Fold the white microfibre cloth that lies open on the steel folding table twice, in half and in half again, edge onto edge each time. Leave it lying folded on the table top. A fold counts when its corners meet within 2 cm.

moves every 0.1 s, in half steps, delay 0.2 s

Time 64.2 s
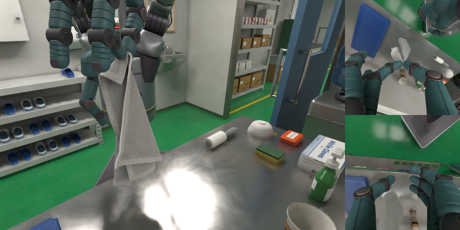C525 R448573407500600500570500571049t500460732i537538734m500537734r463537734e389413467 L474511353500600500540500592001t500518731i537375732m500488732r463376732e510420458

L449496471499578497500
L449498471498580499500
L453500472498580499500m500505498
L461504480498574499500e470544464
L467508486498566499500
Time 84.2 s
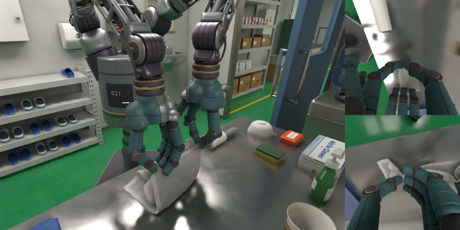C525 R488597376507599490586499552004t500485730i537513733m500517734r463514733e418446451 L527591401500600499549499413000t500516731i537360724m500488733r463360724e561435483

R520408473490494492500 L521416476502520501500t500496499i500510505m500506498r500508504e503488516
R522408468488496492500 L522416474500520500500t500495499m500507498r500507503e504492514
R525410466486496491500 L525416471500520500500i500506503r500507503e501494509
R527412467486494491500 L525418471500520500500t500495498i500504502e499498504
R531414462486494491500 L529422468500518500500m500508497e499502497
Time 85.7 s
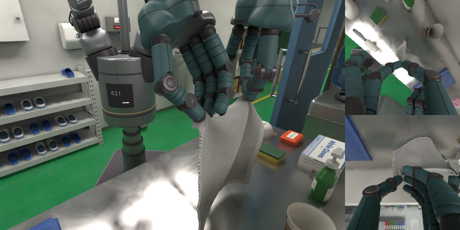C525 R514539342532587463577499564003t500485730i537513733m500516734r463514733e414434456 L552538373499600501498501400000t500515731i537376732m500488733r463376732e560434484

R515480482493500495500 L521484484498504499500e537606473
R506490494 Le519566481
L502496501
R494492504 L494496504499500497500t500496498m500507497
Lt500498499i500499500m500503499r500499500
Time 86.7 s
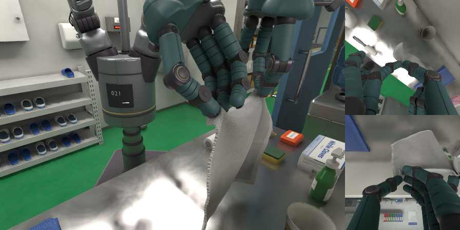C525 R519535337536584459576500566003t500485730i537513733m500516734r463514733e415437455 L556534368500600500492500400000t500515731i537366728m500488733r463367728e569455479

Li500496498
hold
Li500499499r500498499
R496494505 L498494506
R496494505
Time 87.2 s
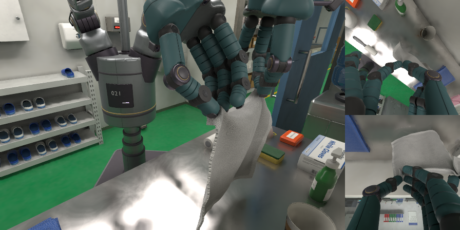C525 R519534337536584459576500565003t500485730i537513733m500516734r463514733e415437455 L556534368500600500492500400000t500515731i537360724m500488733r463360724e569455479

hold
hold
L497496501
hold
hold
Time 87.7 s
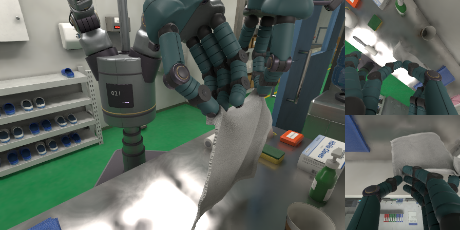C525 R519534337536584459576500565003t500485730i537513733m500516734r463514733e415436455 L556534368500600500492500400000t500515731i537359724m500488733r463359723e569455479

hold
R504500495 L504500495e504542478
R511506487 L511506487e508574467
R513518488 L513520488m500503499r500501500e506568472
R506524496 L506526496t500497499i500502502m500504499r500503502e502544482
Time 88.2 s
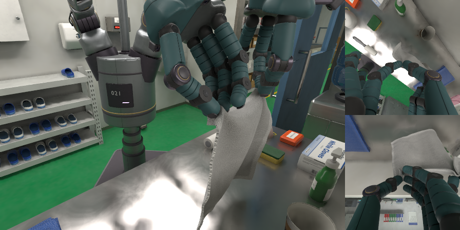C525 R520535335536584459576500566003t500485730i537513733m500516734r463514733e417439454 L557534366500600500492500400000t500515731i537359724m500488733r463359723e571461477

R492526510 L490528511t500498499i500504503m500503499r500505503
R478530526 L479532524i500504502r500503502
R467540539500500500500 L469540538i500502501m500504499
R458548547503500503500 L462548548t500497499i500502501m500505498r500502501e525524526
R453560553505500504500 L453558553t500496499i500505503m500506498r500506503e528532529
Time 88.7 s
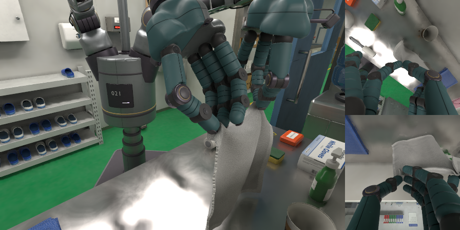C525 R519544337535584459576500565003t500485730i537513733m500516734r463514733e416440453 L556543368500600500492500400000t500515731i537363726m500488734r463363726e573467478

R449568558507500505500 L449568560t500495498i500508504m500507497r500508504e526532528
R446574563510500508500 L445574565t500494498m500508497r500509504e524534528
R443576565513500511500 L444576569i500506503m500509497r500507503e523538525
R445574565513498511500 L442576568i500505502r500505502e520538522
R443576565513500511500 L442576566e517542517
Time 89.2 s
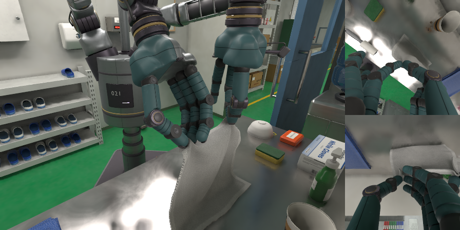C525 R504565354531588464576500565003t500485730i537513733m500516734r463514733e410432456 L541565385502600499492499400000t500515731i537371730m500488734r463373730e582474490

R442578566513500511500 L442578568t500493497i500503501m500509496r500502501e514542514
R445576565511500510500 L442576568e511540510
R442576566513500511500 L442576568e511544510
R445570565513500511500 L442572568e507542505
R443566565513500511500 L444566567e508540507
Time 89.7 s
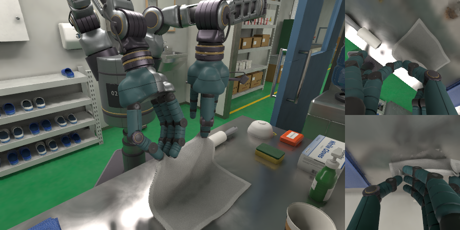C525 R489587372523593473576500565003t500485730i537513733m500516734r463514733e409432456 L525587403501600499492499400000t500515731i537375732m500489734r463376732e587483495

R446560563511500510500 L446558563e504538501
R450548557510500508500 L449546560e504534501
R455538554510500508500 L453536555e501530498
R460526545508500507500 L460526545e501526498
R468520537 L469520538
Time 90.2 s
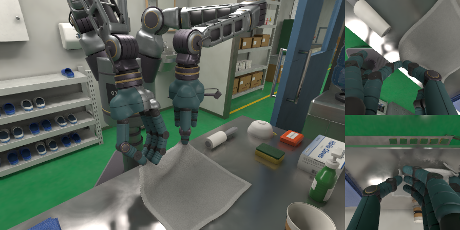C525 R476602387516597481576500565003t500485730i537513733m500516734r463514733e409434455 L513602418501600499492499400000t500515731i537375732m500489734r463376732e588489496

R482514521505500504500 L483514524
R493514508505500504500 L492514510
R504518495505500504500 L502516494t500494498m500507497
R511518487505500504500 L511518487t500496499i500499499m500504499r500498499
R514514484 L514516486t500497499i500493497m500503499r500492497
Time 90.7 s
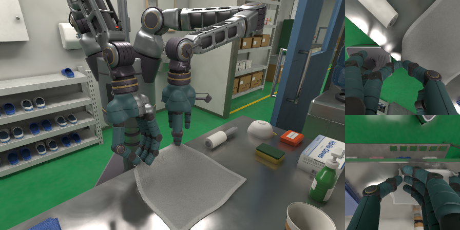C525 R471609393513598485576500565003t500485730i537513733m500516734r463514733e409436453 L508609424501600499492499400000t500515731i537375732m500489734r463376732e588494496

R514510486i500500501 L511510487i500490495r500490495e501520498
R507502492t500498500i500504501m500500499r500503500 L507500492t500502499i500484492m500499499r500485492
R503490497t500496501m500501500r500504501 L504490495t500501500i500475485m500499500r500478487
R503474499t500488502i500511501m500509500r500511501 L501472496t500508500i500475483m500492500r500479486
R502454494500500500500t500493502i500505501m500504500r500505501 L506452496t500504501i500480485m500496501r500480485
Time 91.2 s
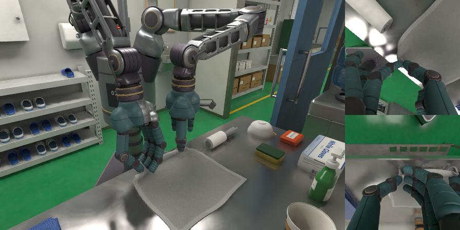C525 R474612389511599487576500565005t500484730i537515734m500517734r463516733e411441451 L511611421500600500492500400000t500516731i537358723m500487734r463359723e588496496

R500428481504500506500t500490502i500509501m500508501r500508501 L518430498t500509500i500488490m500491500r500485488e507462517
R496412464511500510500t500488500i500511500m500510500r500510500 L532416501t500511500i500493494m500489500e509456529
R488406449515500512500t500484500i500515500m500515500r500515500 L552408508t500516500m500484500e510446542
R479410439515500512500t500487500i500513500m500513500r500513500 L562410516t500516500m500484500e515444559
R476430443512500508500m500508500 L557430518t500512500e513460553
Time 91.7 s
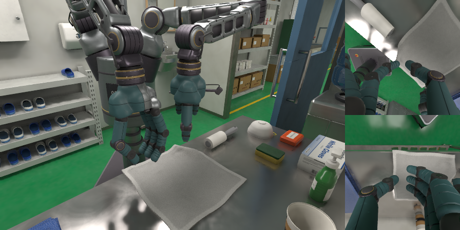C525 R473593382505600493576500565034t500468732i537530734m500530734r463530734e407438451 L518593420500600499492499400027t500529732i537336707m500474734r463336706e590484503

R476456455508500507500i500503500 L546456519m500494500
R485482476r500501500 L526480511
R494494492 L509492505
R497498501
hold
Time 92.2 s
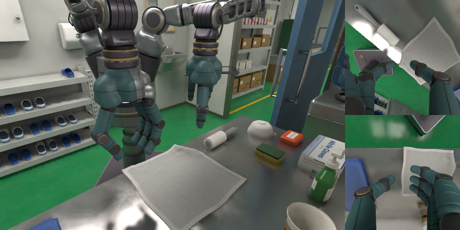C525 R469583372500600501576499565049t500460732i537538735m500538734r463538734e406443448 L528582423499600499492499400049t500540732i537336706m500463734r463335706e592476513

hold
hold
hold
R497498501 L498496499
hold
hold
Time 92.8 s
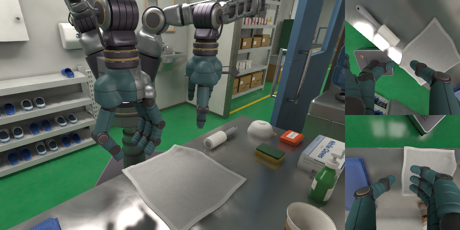C525 R469583372500600500576500565049t500460732i537538735m500538734r463538734e406443448 L528583423500600500492500400049t500540732i537336706m500463734r463335706e592476513

hold
Lm500499500
Lt500511504i500506506m500488504r500507506
Lt500535508i500521516m500463507r500521516
Lt500557505i500531521m500447504r500537523
Lt500566497i500539522m500435496r500533520
Lt500547494i500526512r500527513
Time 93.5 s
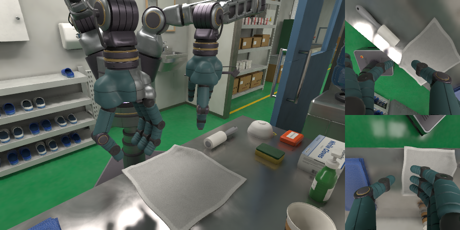C525 R469583372500600500576500565049t500460732i537538735m500538734r463538734e406443448 L528582423500600500492500400073t500551736i537341712m500449739r463343712e592476513

Li500515505r500515506
Lt500514496i500507502m500491497r500509503
Lt500509497m500497499
Lm500498500
R497496501500502500500 L499498504500496500500t500496499i500503500m500503500r500504501
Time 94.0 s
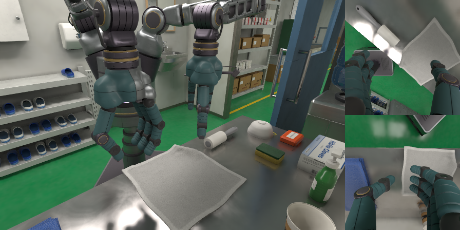C525 R469583372500600500576500565049t500460732i537538735m500538734r463538734e406443448 L528582423500600500492500400201t500614734i537382734m500385735r463382734e592476513

R498498499500508500500 L501498503500480500500t500488500i500509500m500510500r500510500
R499498496500516500500 L506498502500458500500t500488500i500512500m500512500r500513500e500502500
R501500492500526500500 L511500500500436500500t500490500i500512500m500511500r500511500
R501502490500534500500 L513502498500418500500t500493500i500511500m500511500r500511500e500500500
R501502490500536500500 L515500499500410500500t500494500i500511500m500511500r500512500e498496499
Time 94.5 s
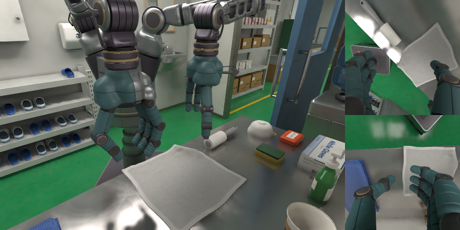C525 R469583371500600500581500558049t500460732i537538735m500538734r463538734e407444448 L529583423500600500515500401185t500608732i537394735m500395735r463395735e592475513

R500502489498536499500 L516502502500408500500t500494500i500511500m500511500r500512500e499498502
R500502489498538499500 L516502502501408498500t500493499i500511500m500511500r500512500e500498500
R500500489500538500500 L515502501501408498500t500493499i500511500m500512500r500512500e499494497
R501502490500536500500 L515502499500408500500t500492499i500511500m500511500r500512500e498492499
R500502487498536499500 L515502499500408500500t500491500i500512500m500512500r500512500e498494499
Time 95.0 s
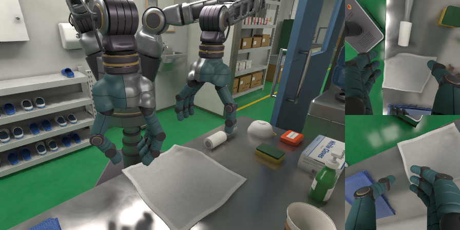C525 R470585367500600500597500526049t500460732i537538735m500538734r463538734e412447448 L534585422500600500586500450159t500598732i537411735m500411735r463412735e592472515

R502502488498538499500 L515500501500408500500t500490500i500512500m500512500r500512500e498494499
R500502487500538500500 L515500501500408500500t500490500i500512500m500512500r500512500e498494499
R500502489500536500500 L515500499500408500500t500489500i500512500m500512500r500512500e497492497
R500502487498536499500 L515502499502408501500t500489500i500512500m500512500r500512500e499496497
R500502489498536499500 L515502501500408500500t500489500i500512500m500512500r500512500e499496497
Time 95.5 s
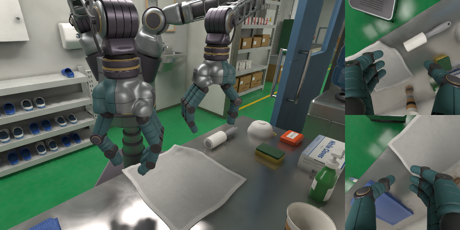C525 R470587363500600501599500489049t500460732i537538735m500538734r463538734e416451448 L539586421500600500593500538128t500586732i537429735m500429735r463430734e591469516

R501500490500536500500 L515502501500408500500t500489500i500512500m500512500r500512500e498492499
R501500490500536500500 L515500499500408500500t500489500i500512500m500512500r500512500e498492499
R500504487497538501500 L515500499500408500500t500488500i500512500m500512500r500512500e499496497
R498504487497538501500 L515500501500408500500t500488500i500512500m500512500r500512500e499496497
R502500488498536499500 L515502501500408500500t500488500i500512500m500512500r500512500e498492499
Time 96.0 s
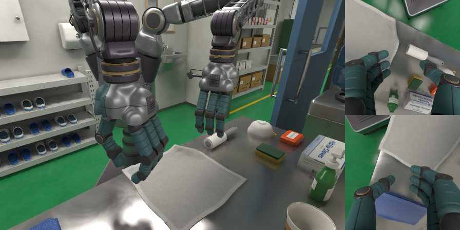C525 R471588359500600501589500454049t500460732i537538735m500538734r463538734e421455447 L544588421501600500526500596095t500571732i537447735m500447735r463448735e590465516

R500502489500534500500 L513502500500412500500t500488500i500505500m500505500r500505500e498498495
R501502492500530500500 L513500500500422500500t500488500i500505500m500505500r500505500e499496497
R498500493498524499500 L511498500498440499500t500488500i500504500m500504500r500503500e498494499
R499498497498516499500 L506498502498458499500t500488500
R498496499498508499500 L501498504500478500500t500493500i500501500m500501500r500501500
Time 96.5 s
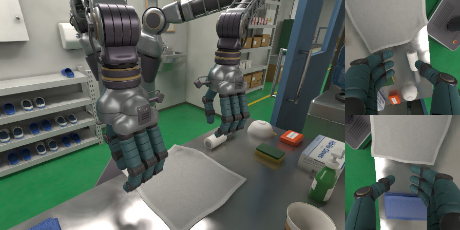C525 R472589355500600501571501429049t500460732i537538735m500538734r463538734e423459447 L548589420500600501452500588069t500555732i537458735m500459735r463459735e589462516

Lt500494498i500504499m500504499r500504499
Lt500498500i500501500m500501500r500501500
hold
R500496506 L496496501t500491498i500504499m500504499r500503499
R508500513 L486500491t500496500i500499500m500499500r500499500
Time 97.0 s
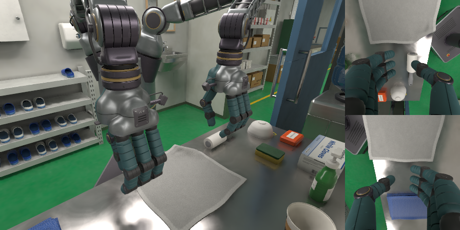C525 R472590355500600500565500424049t500460732i537538735m500538734r463538734e424460447 L549589420500600500435500576052t500544731i537463734m500463734r463463734e589461516

R518508521 L474506478t500495499i500502500m500502500r500502500e501528468
R528518529500502500500 L462516463498502499500t500501501i500498501m500497501r500498501
R534530536 L456528457498504499500
R534544536500502500500 L454544456500504500500m500498500
R530556534 L457556461i500499500e491560437
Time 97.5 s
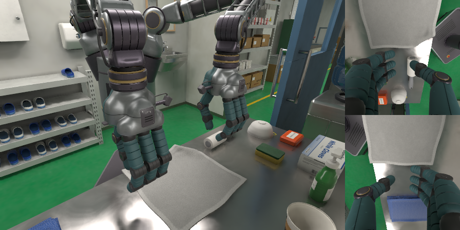C525 R476592358500600500564500423049t500460732i537538735m500538734r463538734e426459448 L544592415500600500436500576047t500539731i537464734m500464734r463464734e588465510

R525562526501502498500 L466562471498502499500e494564451
R518562521 L475562480e496558464
R509552512 L486552491
R500538506 L494538500
R497516503 L499518504
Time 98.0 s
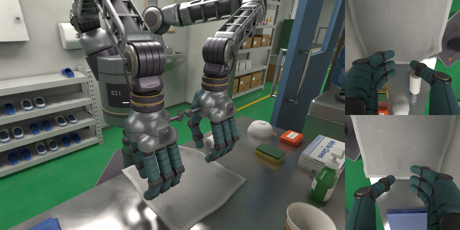C525 R484610366500600501563501422049t500460732i537538735m500538734r463538734e433468449 L534610405500600502437499578050t500540731i537462735m500462734r463463735e585481493

hold
hold
R499496504
hold
hold
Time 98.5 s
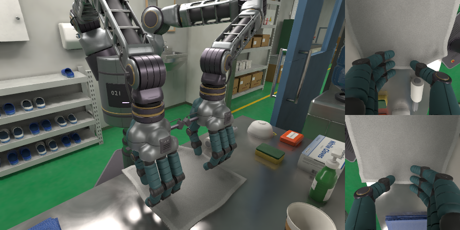C525 R484614366500600500563500422049t500460732i537538735m500538734r463538734e433470448 L534614405500600500437500578050t500540731i537462735m500462734r463463735e585482493

R497498501 L497498503
R497500501 L497500503
R497504503 L497502501
R497504503 L499502502
R499506504 L499502504
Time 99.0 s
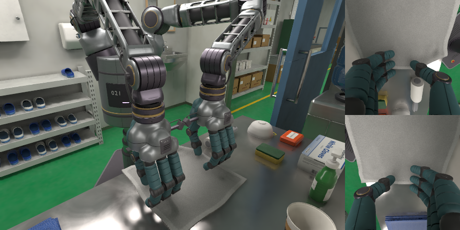C525 R484615366500600500563500422049t500460732i537538735m500538734r463538734e433471448 L534614405500600500437500578050t500540731i537462735m500462734r463463735e585482493

R499504504 L499502504
R499504504 L497504501
R497504501 L497502501
R497504503 L497500501
R497504503t500499500 L499498502
